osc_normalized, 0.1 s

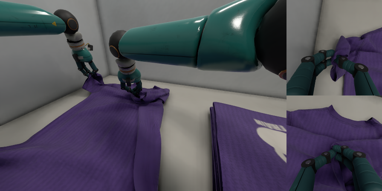R 598 137 43, 50 6 -87, 18 -98 3, 0, tips 0 -5 143, 12 5 145, -12 7 146. L 652 385 94, 34 10 -93, -7 -99 -13, 0, tips 0 5 142, 12 -7 145, -12 -6 144. Base. Head 10 30. Camera 197 15 259, 85 15 -50, 17 -99 0

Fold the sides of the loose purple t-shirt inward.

[0.013, 0.006, 0.008, 0.000, 0.000, 0.000, 1.00, 0.000, 0.000, 0.000, 0.000, 0.000, 0.000, 0.000, 0.000, 0.000, 0.000, 0.000, 0.000, 0.000, 0.000, 0.000, 1.00, 0.000, 0.000, 0.000, 0.000, 0.000, 0.000, 0.000, 0.000, 0.000, 0.000, 0.000, 0.000, 0.000, 0.000]
